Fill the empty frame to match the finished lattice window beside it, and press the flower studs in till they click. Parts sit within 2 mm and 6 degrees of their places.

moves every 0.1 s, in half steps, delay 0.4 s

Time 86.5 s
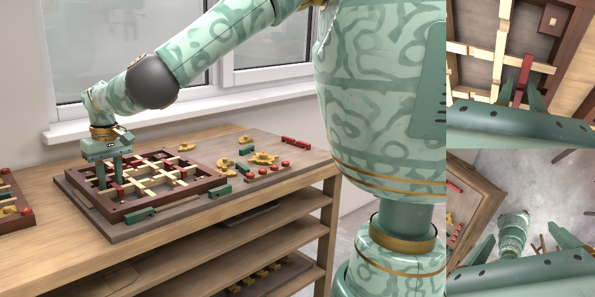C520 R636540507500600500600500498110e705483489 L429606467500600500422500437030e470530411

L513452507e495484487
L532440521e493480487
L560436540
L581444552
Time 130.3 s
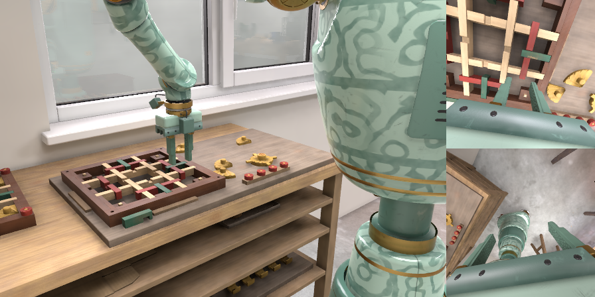C520 R636540507500600500600500498110e705483489 L470594478498600501578501562038e453485433

L459510386e508474477
L467518406e503494488
L479522444e498510496
L490522475e498518498
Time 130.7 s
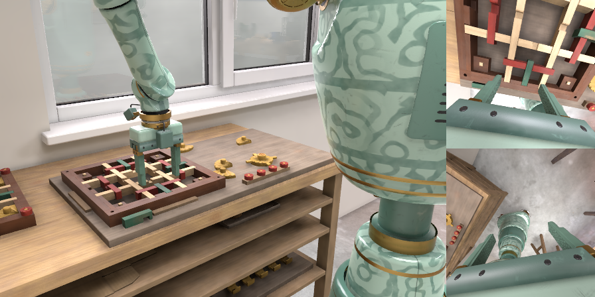C520 R636540507500600500600500498110e705483489 L460594450499600500578501563078e455474420

L497514492
hold
hold
hold
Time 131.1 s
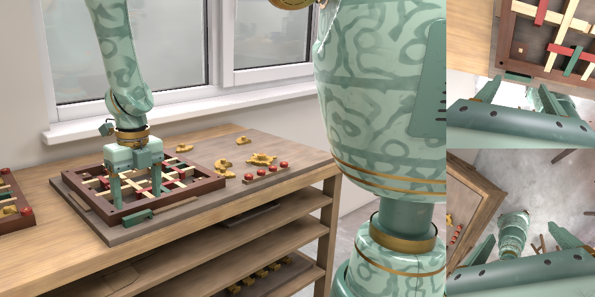C520 R636540507500600500600500498110e705483489 L453598430499600500578501563078e456472416

L500510500
L498520500
L498524500
L500524498
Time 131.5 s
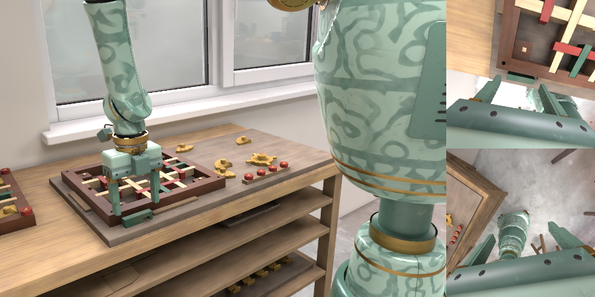C520 R636540507500600500600500498110e705483489 L453599429499600500578501563078e456473416

L500516500
L500506500
hold
hold
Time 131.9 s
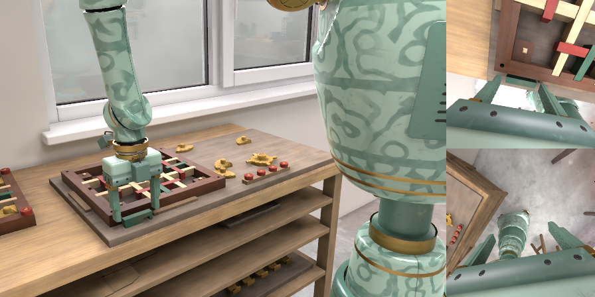C520 R636540507500600500600500498110e705483489 L453604429499600500578501563078e455477417

L500500500500500498460
L500500500500500498460
L500500500500500500460
L500500500502500500490
L500500498502500500490
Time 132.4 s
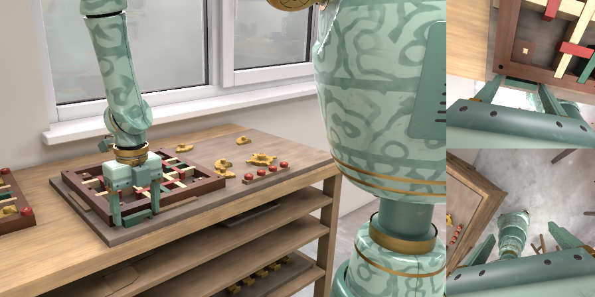C520 R636540507500600500600500498110e705483489 L453605429499600500578501563078e455479418

L505500494500500500490
L507500491
L509500491
L509500491
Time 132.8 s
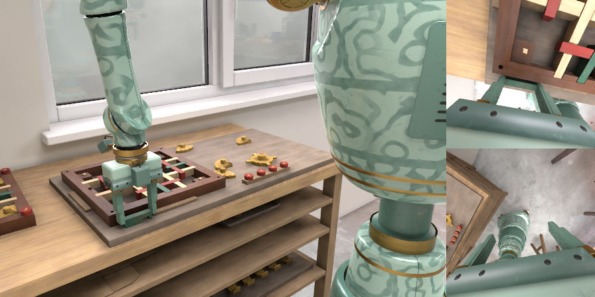C520 R636540507500600500600500498110e705483489 L453605429500600500578500563063e455479418

L505500492
hold
L500500498
hold
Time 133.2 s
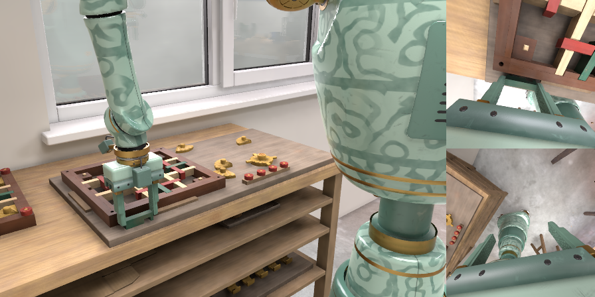C520 R636540507500600500600500498110e705483489 L454605428499600500578500563063e455479416

L500500500500500500513
hold
hold
hold
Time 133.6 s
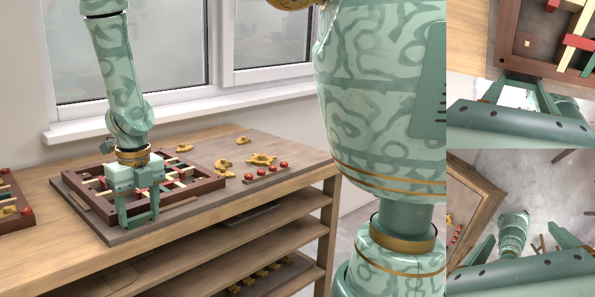C520 R636540507500600500600500498110e705483489 L454605427500600500578500563063e456479415

L500498500
L500488500
L500478498500498500500
L500472498500496500500
L500472500500490500500
L500482500500472500500e506486484
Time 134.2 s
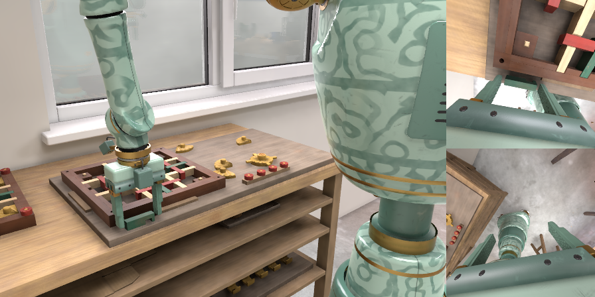C520 R636540507500600500600500498110e705483489 L454605427500600500578500563076e456479415

L500494500500450500460e506498476
L498498498500430500460
L498500498500418500460e509506469
L498500498500414500500
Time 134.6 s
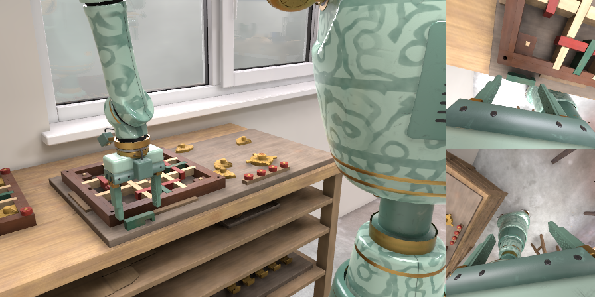C520 R636540507500600500600500498110e705483489 L454600427499600500575500566076e456473415

L498500498500414500500e509510467
L498498498500414500500
L498498498500414500500e511512469
L498500498498420500500
